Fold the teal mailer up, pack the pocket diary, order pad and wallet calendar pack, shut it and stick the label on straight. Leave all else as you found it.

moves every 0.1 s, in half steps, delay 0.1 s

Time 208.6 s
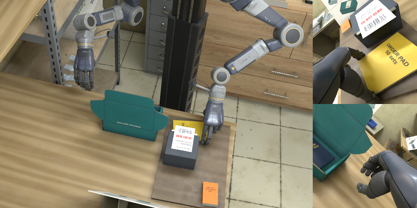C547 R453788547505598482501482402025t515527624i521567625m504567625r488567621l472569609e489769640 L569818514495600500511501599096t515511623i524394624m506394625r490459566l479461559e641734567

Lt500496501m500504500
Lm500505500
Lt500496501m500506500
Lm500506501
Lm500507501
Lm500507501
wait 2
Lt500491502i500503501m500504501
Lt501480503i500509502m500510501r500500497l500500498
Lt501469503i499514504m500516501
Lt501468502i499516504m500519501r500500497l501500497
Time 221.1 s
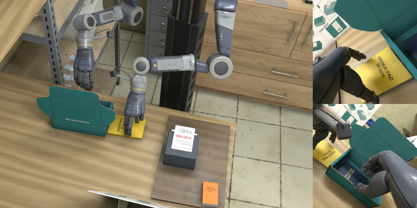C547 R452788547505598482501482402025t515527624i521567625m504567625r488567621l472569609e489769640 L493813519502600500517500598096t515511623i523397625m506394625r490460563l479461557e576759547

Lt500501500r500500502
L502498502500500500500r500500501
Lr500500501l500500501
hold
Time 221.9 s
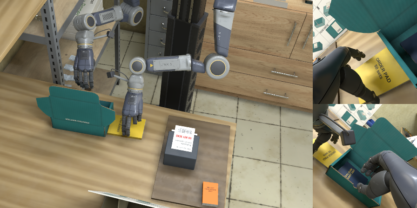C547 R453788547505598482501482402025t515527624i521567625m504567625r488567621l472569609e489769640 L491815519505600499516500599096t515512623i523395624m506394625r490460566l478461560e571757546

L488524502499498496500
L496526501
L500520502
L502512502
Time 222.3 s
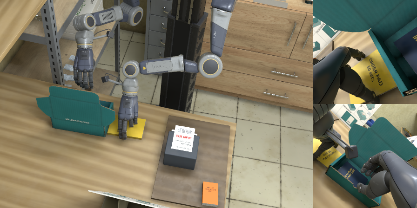C547 R452788547505598482501482402025t515527624i521567625m504567625r488567621l472569609e489769640 L489820519507600499515500599096t515513623i523395624m506394625r490460566l478461560e568757546

hold
hold
hold
Li500508501m501506500
hold
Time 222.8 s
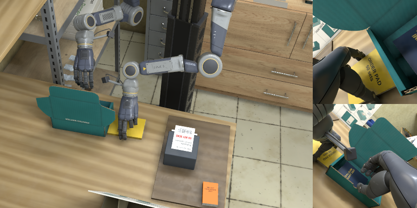C547 R453788547505598482501482402025t515527624i521567625m504567625r488567621l472569609e489769640 L489821519507600498515501599096t515513623i523397625m506394625r490460566l478461560e568757546

hold
Li500500501m500507501
Lm500507501
hold
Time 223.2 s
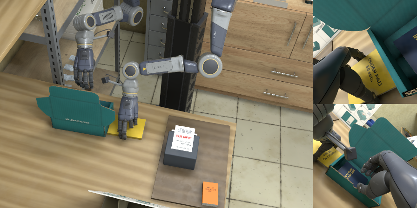C547 R453788547505598482501482402025t515527624i521567625m504567625r488567621l472569609e489769640 L489821519507600498515501599096t515514622i524398626m506399625r490460566l478461560e568757546

Lt500497501i501500500m500501500
Lt500486504i500506502m500506501r500500499l501500499
Lt500475505i499512502m500512500r500500497l501500497
Lt501467505i499516503m500517500
Lr500500497
Li499516502m500518500r500500497l500500498
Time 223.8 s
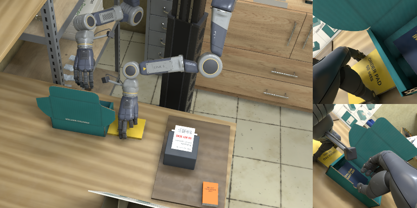C547 R453788547505598482501482402025t515527624i521567625m504567625r488567621l472569609e489769640 L489820519507600498515501599096t515511623i524399626m506400625r490460563l479461557e568757546

Ll501500498
Lr500500497l501499498
Lr500500497l500499498
L504502503
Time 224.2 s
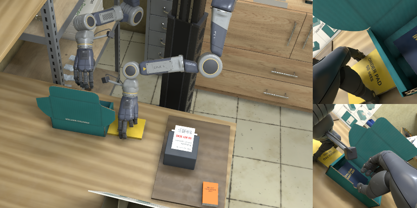C547 R453788547505598482501482402025t515527624i521567625m504567625r488567621l472569609e489769640 L489820519507600498515501599096t515511623i523400626m506400625r490460560l479460555e568757546

L506498503r500499497l500500498
L508492503
L508484503l500499498
L511480505
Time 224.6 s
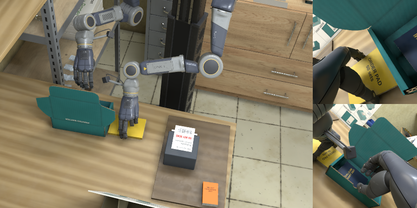C547 R452788547506598482501482402025t515527624i521567625m504567625r488567621l472569609e489769640 L490820519507600499515500599095t515511623i523401626m507401625r490459557l479460552e569758546

L517484508r499499499
L524486513
L533488520e532508510
L540490527t500469504r500498499
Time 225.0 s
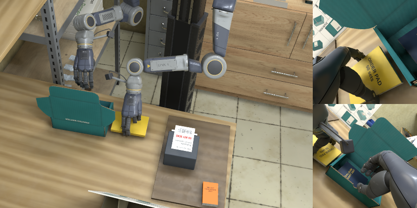C547 R453788547506598482501482402025t515527624i521567625m504567625r488567621l472569609e489769640 L494816521507600499515500599095t515511623i523401626m507401625r490458556l478459551e575759548

L544490529
L542490529
L542490529
R502500500500498502500 L542490529e540512529
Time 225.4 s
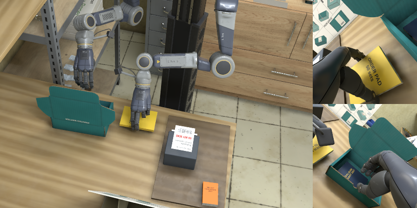C547 R453788547505598482501482402025t515527624i521567625m504567625r488567621l472569609e489769640 L503814527507600499515500599095t515511623i523401626m507401625r490457556l478459551e584763556

R505500495501488504500 L544490525
R511502491501474506500 L547492520
R518506482501454510500 L550494514500502498500
R525508473504438514500 L553494507
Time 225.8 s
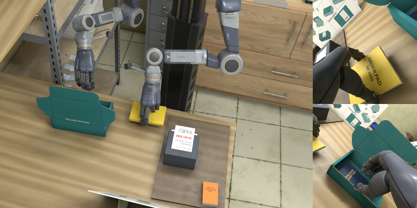C547 R454789545504598483516483403025t515527624i521567625m504567625r488567621l472569609e491770632 L513813532506600498515501599095t515511623i523401626m507401625r490457556l478459551e594764560

R528506468504432514500 L557496501502502500500
R528506468504430514500e499480397 L558498496
R526506470504428514500 L558498495
R526506470506428511500 L556496497500502498500
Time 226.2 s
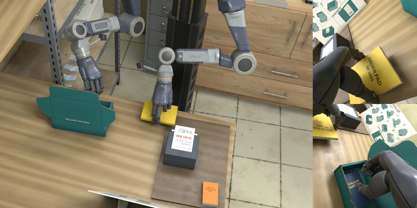C547 R460791538502599487564489424025t515527624i521567625m504567625r488567621l472569609e490766610 L525812532506600499517500599095t515511623i523401626m507401625r490457556l478459551e607757555

R525506473506428511500 L556496497
R525510473506432511500 L556498495502502500500
R527520474505446507500 L556498495
R531530478502464504500 L556496495500502500500
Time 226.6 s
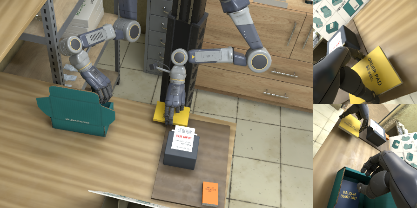C547 R465793531499600492594498467025t515527624i521567625m504567625r488567621l472569609e485760597 L538812530507600499518500598095t515511623i523401626m507401625r490457556l478459551e619749551

R532542482500482502500 L556496495
R528550486 L556496495500502498500
R517554494 L552498497
R506552499 L544498498
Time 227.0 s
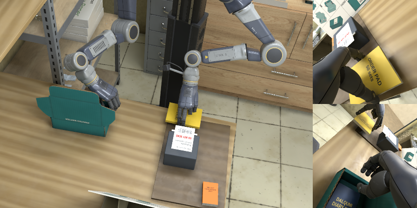C547 R472804527499600493598500479025t515527624i521567625m504567625r488567621l472569609e485760596 L550811529507600499520500598095t515511623i523401626m507401625r490457556l478459551e629739551

R500544502 L530496498
R498532502 L518496500
R498516502
L500498502500502500500t499470504i500515502
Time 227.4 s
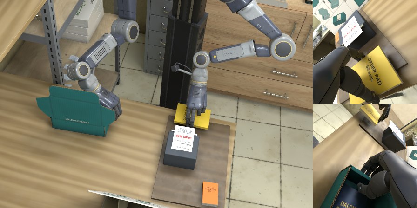C547 R472812527499600493598500479025t515527624i521567625m504567625r488567621l472569609e485760597 L556811528507600499520500598095t515511623i523401626m507401625r490457556l478459551e633735552

R501500504
hold
Rt500504500i500495500m500495500r500496500l500495500
hold
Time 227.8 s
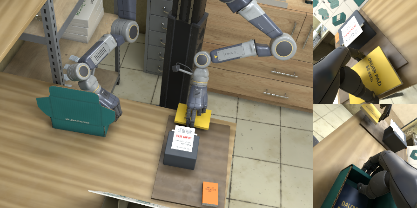C547 R472813527499600493598500479025t515527624i521567625m504567625r488567621l472569609e485760597 L556811528507600499521500598095t514512623i524401626m507401625r490457556l478459551e633735552

Rt500504500i500495500m500495500r500496500
Rt500504500i500495500m500495500r500496500l500496500 Lt501470505m499516500
Rt500504500r500496500l500496500
Rt500504500r500496500
